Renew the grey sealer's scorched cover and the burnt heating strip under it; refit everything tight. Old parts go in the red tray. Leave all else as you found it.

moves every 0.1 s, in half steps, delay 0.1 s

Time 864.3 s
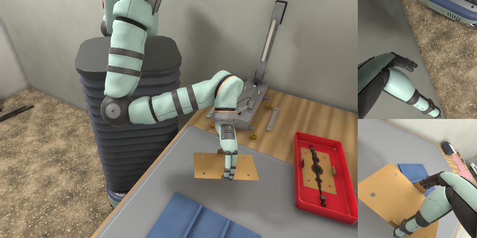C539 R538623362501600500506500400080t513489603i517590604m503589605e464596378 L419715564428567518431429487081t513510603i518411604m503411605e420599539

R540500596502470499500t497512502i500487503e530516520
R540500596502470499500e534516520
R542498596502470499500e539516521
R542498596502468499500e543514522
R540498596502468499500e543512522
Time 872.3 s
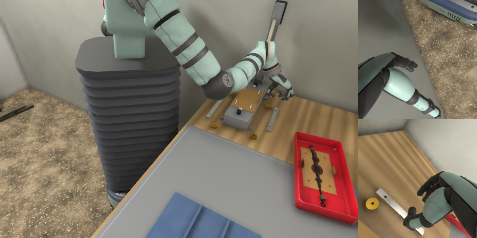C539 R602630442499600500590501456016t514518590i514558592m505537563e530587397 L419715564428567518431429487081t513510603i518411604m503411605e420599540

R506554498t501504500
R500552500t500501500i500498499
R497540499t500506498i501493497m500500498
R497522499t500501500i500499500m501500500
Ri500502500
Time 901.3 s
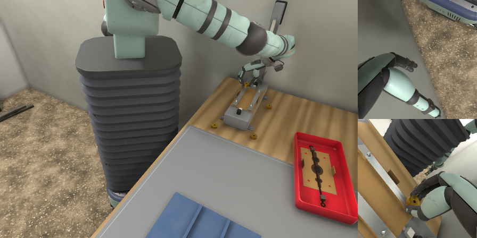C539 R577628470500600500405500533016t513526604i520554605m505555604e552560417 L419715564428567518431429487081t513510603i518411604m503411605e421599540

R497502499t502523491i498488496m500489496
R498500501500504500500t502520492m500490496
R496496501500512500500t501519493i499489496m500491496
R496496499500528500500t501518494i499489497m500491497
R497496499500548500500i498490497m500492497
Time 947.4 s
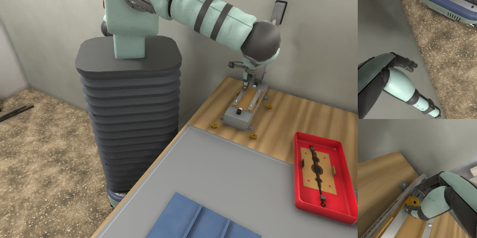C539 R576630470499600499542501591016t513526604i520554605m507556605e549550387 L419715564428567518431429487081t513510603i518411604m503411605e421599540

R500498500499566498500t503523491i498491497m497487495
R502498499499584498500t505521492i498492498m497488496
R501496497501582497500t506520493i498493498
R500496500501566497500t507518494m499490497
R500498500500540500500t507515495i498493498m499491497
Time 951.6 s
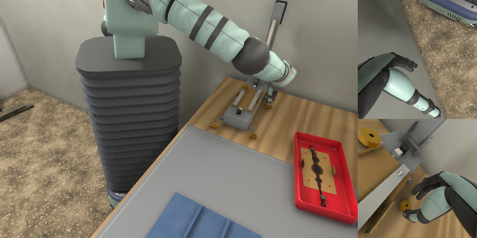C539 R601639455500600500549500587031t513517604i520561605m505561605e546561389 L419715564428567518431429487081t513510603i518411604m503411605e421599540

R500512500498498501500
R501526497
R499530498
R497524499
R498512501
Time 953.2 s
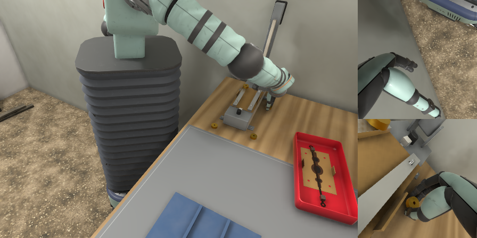C539 R601646455500600500548500588021t513521604i520555606m506556605e545566393 L419715564428567518431429487081t513510603i518411604m503411605e421599540

Rt502519494i499492497m499492496
hold
R500484500500496500500t502517495i499491498m500490497
R500464500500488500500m500490497
R498444501500478500500
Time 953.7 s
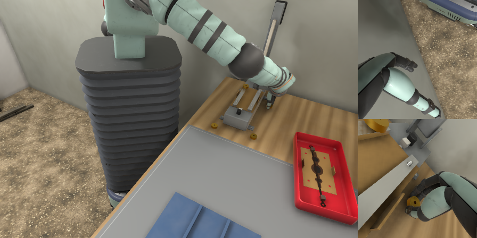C539 R601644455500600500546500589017t513524604i520553605m505555605e545565392 L419715564428567518431429487081t513510603i518411604m503411605e421599540

R498424501500468500500i498492497e511464482
R494420502500458500500e513466489
R489430506500448500500t501516495i498493498m500491497e511480503
R484448509501436502500e511492522
R475470515501424502500e516502541
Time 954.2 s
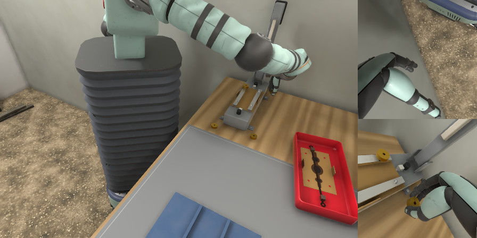C539 R600627456500600499510501600017t513524604i520553605m505555605e547558389 L419715564428567518431429487081t513510603i518411604m503411605e420599539

R470486518500416500500e520504559
R468494517500412500500t500515495
R468496519500412500500t500514496i499493498m500492497
R470498518498418501500i499494498
R475502515498430501500t500513496
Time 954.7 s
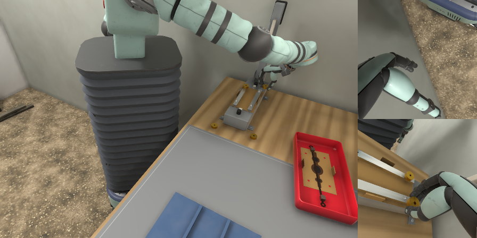C539 R592624461501600500436500577017t513524604i520553605m506555605e551559404 L419715564428567518431429487081t513510603i518411604m503411605e421599540

R484510508498448501500m499493497
R490510501498470501500t500512496i499495498
R496504499500488500500
Rt501515496i499494498m500492497
Rt501517495i499493498m500491497
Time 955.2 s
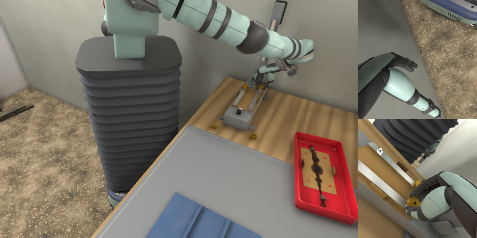C539 R589627462500600500414500552017t513524604i520553605m505555605e553559418 L419715564428567518431429487081t513510603i518411604m503411605e421599540

Rm500491496
R498498501t502520493i499491497m500489495
R496500501
R496502499t501519493
R496504499i498492498
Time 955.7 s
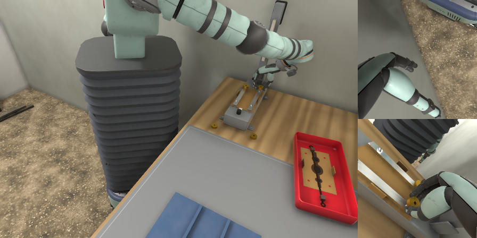C539 R589627462500600500414500552016t513524604i520552605m505555605e552560418 L419715564428567518431429487081t513510603i518411604m503411605e421599540

R497504499
R499504498t501518494i498493498m500490496
R497504499t501516495
R497502499t500515496i499493498m500492497
R500498500500504500500t500514496i499494498
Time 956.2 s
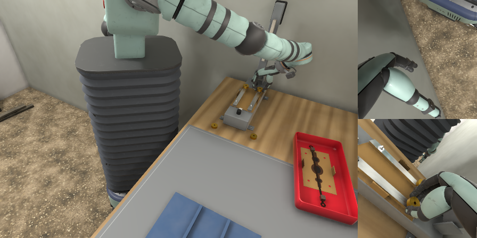C539 R589629462500600500414500552017t513524604i520552605m506555605e552561419 L419715564428567518431429487081t513510603i518411604m503411605e421599540

R501496502500512500500t500512496i499495498m499493497
R501496502500528500500t500511497i499496499m499494498
R501496502500550500500t500510498e497500434
R501496502500576500500t500515496i499493498m500492497
R500496500500600500500t500517494i499491497m500491496
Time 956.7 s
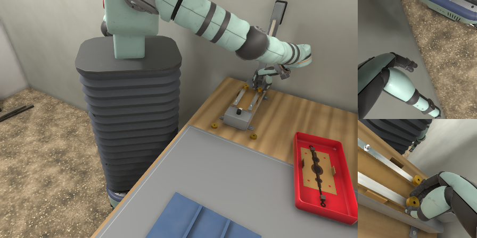C539 R589630462500600499433501574018t514524604i520554606m505555605e552561412 L419715564428567518431429487081t513510603i518411604m503411605e420599540

R500496500499612498500t499516495i499492498
R502498499501618497500t499513496i498494498m500492497
R502498499501610497500i498494498
R499496498502594499500t499512496
R498498501504584501500e485502473
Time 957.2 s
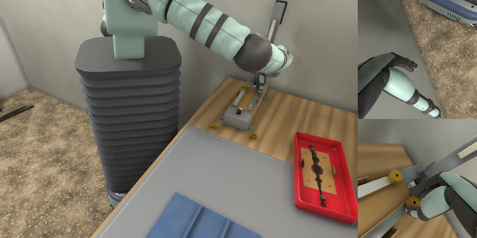C539 R589630463500600498527502596017t513524604i520554605m505555605e546558387 L419715564428567518431429487081t513510603i518411604m503411605e420599539

R498498501502588499500t499513496i499493498e460562482
R499498498501600497500t500515495m500491496
R501498496501612497500t502518494i499492498m500489496
R501496496499618498500
R501496497499618496500i498491497m499488495
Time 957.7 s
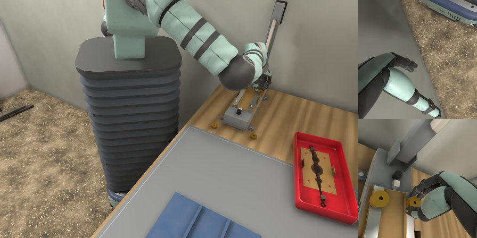C539 R589629463498600500597501526017t512525604i521553606m506556605e537574389 L419715564428567518431429487081t513510603i518411604m503411605e420599539

R501498497499618496500
R499496496497608499500t501515495i498493497m499490496
R497496497497588499500t501515496i498494498m499491497
R496498495497558499500t500514496i498494498e482526567
R496496495497526499500t500515495
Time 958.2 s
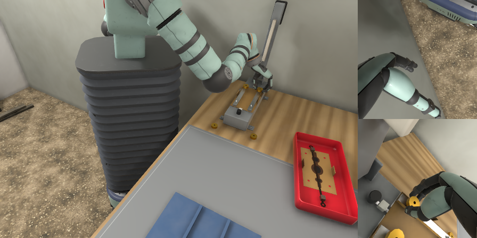C539 R590630463500600501584501445017t513524604i521553605m505555605e531588410 L419715564428567518431429488081t513510603i518411604m503411605e420599539

hold
hold
R497496497500492500500t499510497i499495498m500494497
R497498497500480500500t499504499i500498499m500498499
R497496497500460500500t500499500i500501500m500501500
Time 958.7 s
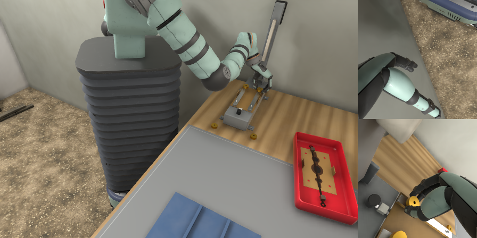C539 R590630463500600500582500443017t514524604i520553605m505555605e531589413 L419715564428567518431429488081t513510603i518411604m503411605e421599539

R497496497500436500500i500501500m500501500
R499498496501410502500t499498500i500502500m500502500e529446404
R499498496501390502500t499498500i500502500m500503500
R497498499501382502500t499497500i500503500m500503500
R497496499501382502500t499497500
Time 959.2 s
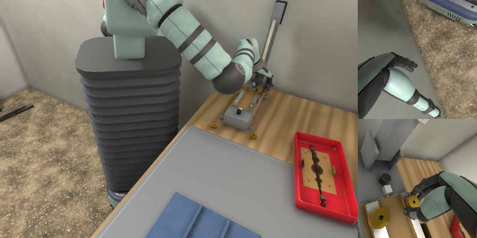C539 R589630463500600499599500515023t514521604i521557605m505558605e536579393 L419715564428567518431429487081t513510603i518411604m503411605e420599539

R497496499501388502500t499498500i500503500e529416454
R497496499503396501500
R499494498503404501500i499501500e542416501
R503494497503412501500m501500500
R508492497502416499500e514500523
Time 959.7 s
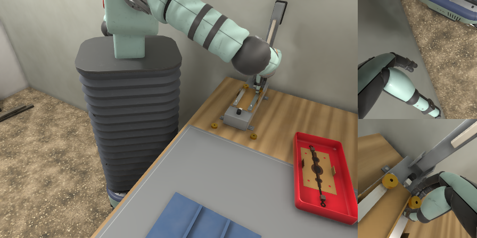C539 R589630462500600498543502590028t513519604i520560605m505559605e545558384 L419715564428567518431429487081t513510603i518411604m503411605e421599540

R503494501502406499500
R498496501503392501500
R498494501503384501500
R499494503501384502500
R499496503500398500500
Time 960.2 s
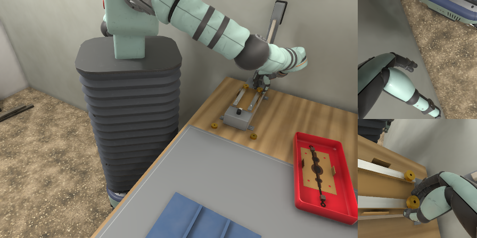C539 R589630462500600500450500587028t513519604i520560605m506559605e549562399 L419715564428567518431429487081t513510603i518411604m503411605e420599539

R498496501497418499500
R497494499497452499500
R497494499497482499500
hold
hold
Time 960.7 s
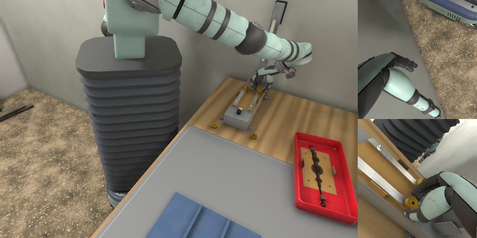C539 R589629463500600501414500551028t513519604i520560605m506559605e552561420 L419715564428567518431429488081t513510603i518411604m503411605e420599539

hold
hold
R500496500500502500500t499504500i500496500m500495500
R499498498500504500500t499505500i500495500
R497498499500506500500i500495500m500495500
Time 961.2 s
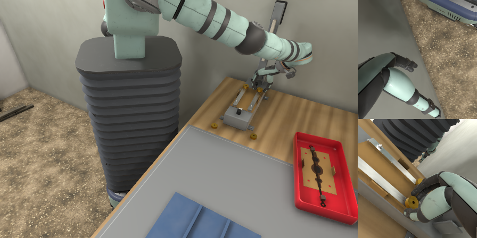C539 R589629463500600500415500552024t513520604i520558605m506557605e552561420 L419715564428567518431429487081t513510603i518411604m503411605e420599539

R497496499500510500500t500501500i501500500m500499500
R499496498500518500500t502519494i499492497m499492496
R499496498500526500500t505535483i498484493m499484491
R497498499500544500500t506541477i497480491m499479489e496498442
R497496499499562498500t505538479i497481492m499481490
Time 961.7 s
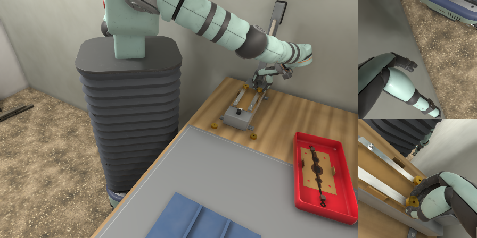C539 R590630463500600500426500567016t513525604i521554604m505553604e552562415 L419715564428567518431429487081t513510603i518411604m503411605e420599539

R496496499499584498500m500482491
R497496499502604499500t505532485i496484495m501486494
R497496499502612499500t505530486i497486495m501487494
R499498498499612498500t504524490i497488496m502490496
R497498499500600500500t503517494i498491497m501492497
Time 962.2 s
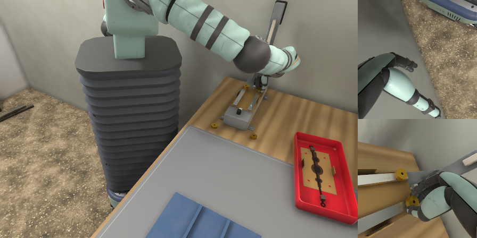C539 R590630462500600498506502600015t512526604i521554605m504553604e547560391 L419715564428567518431429487081t513510603i518411604m503411605e420599539

R494498502502586499500t502512496i498493498m500494498e486498471
R494500502502584499500t502507498i499495499m501496499e464554480
R496498501499596498500
R499498498499610498500t504511497i499495498m501493497
R500498500499616496500t505518495i498491497m500489496
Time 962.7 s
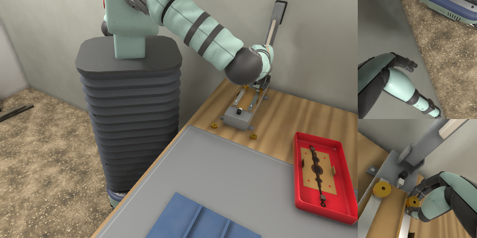C539 R589630463498600500581501559017t511525604i521554605m505555605e541565384 L420715564428567518431429487081t513510603i518411604m503411605e421599540

R500498500499616496500t505523491i497487495m499486494
R500498500497616499500t505528488i497485495m499484493
R500498500497610499500t505527488m500485493
R499498498496592499500t504526489i498486495m500487494
R497498499496568499500t504525490i498488496m500488495
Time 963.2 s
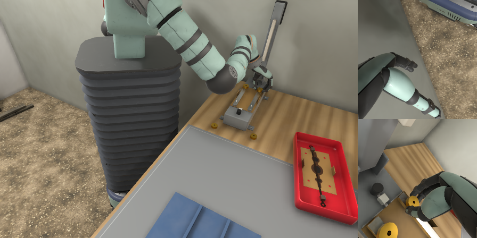C539 R589629463500600501591501459016t512525604i520553605m505553605e533585403 L419715564428567518431429487081t513510603i518411604m503411605e421599540

R497498499496534499500t503521492i498490497m500490496
Rt503517494i497492497m500492497
R499498498498502501500t502513496i498493498m500493498
Rt502510497i498494498m500494498
hold
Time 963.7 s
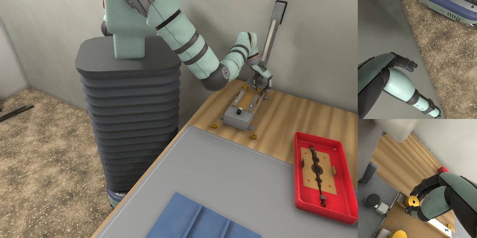C539 R589629463500600500580500440017t513524604i520554605m505554605e530589414 L419715564428567518431429487081t513510603i518411604m503411605e421599540

hold
R497498499500492500500t502512496
R497498499500482500500t501506499i499497499m500497499e510490473
R499498498500460500500t499500500i501500500m500501500
R499498498500438500500t499499500i500501500
R499498498501414502500t499498500i500502500m500502500
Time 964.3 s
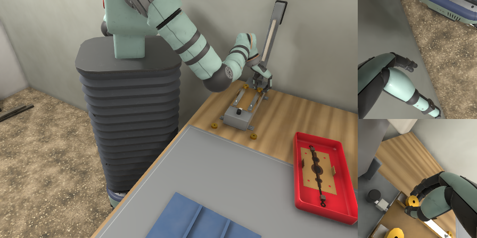C539 R589630463500600499589499454018t514523604i520555605m505554605e532587408 L419715564428567518431429488081t513510603i518411604m503411605e421599540

R499498498501392502500t499498500i499502500m500502500e526432401
R499496498503384501500t500497500i500503500m500503500
R499496498503384501500i500502500
R498496501503390501500i500501500
R498496501503398501500t500499500m500501500e540412482
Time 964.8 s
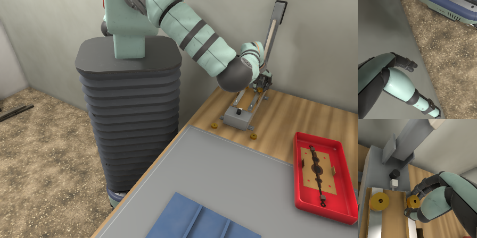C539 R589630463500600499583501555026t513520604i520559605m505559606e540567384 L419715564428567518431429487081t513510603i518411604m503411605e421599540

R502494499501406502500
R507492496501414502500e531454517
R506494498503416501500e510506524
R501494502503406501500
R499494503503392501500
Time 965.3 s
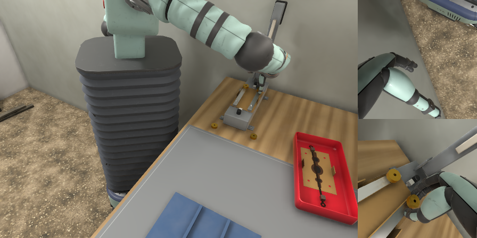C539 R589630462500600498521502598027t513519604i520559605m505560606e546557387 L419715564428567518431429487081t513510603i518411604m503411605e421599540

R497496503503384501500
R497496503502384499500i500501500
R499494503500398500500
R499494503498418501500
R498496501497450499500
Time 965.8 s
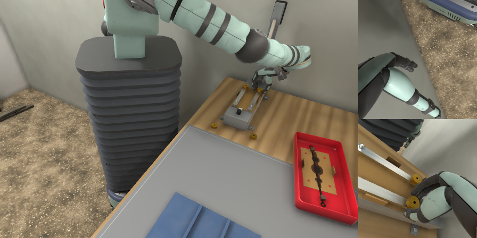C539 R589630462500600501428499569027t513519604i520559605m505560606e551562412 L420715564428567518431429487081t513510603i518411604m503411605e421599540

R497496499
hold
hold
Rt500501500i500499500m500497499
R500498500500504500500t500504500i500495500m500494499
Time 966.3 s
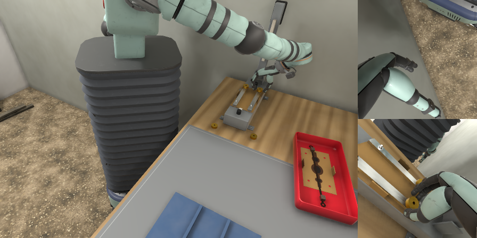C539 R589629462500600500414500552028t513519604i520560605m505560606e552561420 L419715564428567518431429487081t513510603i518411604m503411605e421599540

R498498501500508500500
R497496499500510500500t500504500i500495500m500496500
R497496499500516500500t500508498i499496499m500497499
R499496498500526500500t502526490i498488496m500489495
R499498498500544500500t505536482i497483493m499483491e497500440
